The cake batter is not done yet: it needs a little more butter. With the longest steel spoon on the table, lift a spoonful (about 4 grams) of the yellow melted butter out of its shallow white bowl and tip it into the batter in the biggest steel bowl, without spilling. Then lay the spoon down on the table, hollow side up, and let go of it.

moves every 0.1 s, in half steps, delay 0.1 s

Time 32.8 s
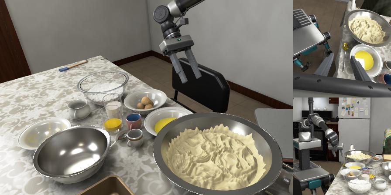C529 R535604460530577444415495447060e594519483

hold
hold
hold
hold
hold
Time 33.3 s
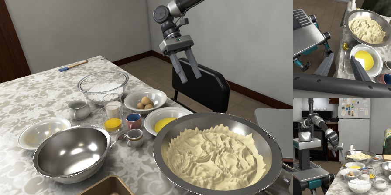C529 R535604460531577444415495447060e594519483

hold
hold
hold
hold
hold
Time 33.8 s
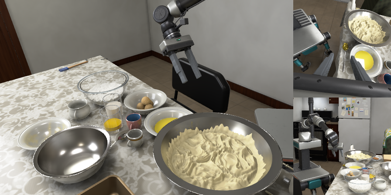C529 R535604460531577444415495447060e594519483

hold
hold
hold
hold
hold
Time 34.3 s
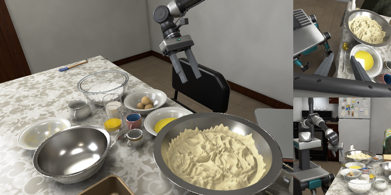C529 R535604460531577444415495447060e594519483

done
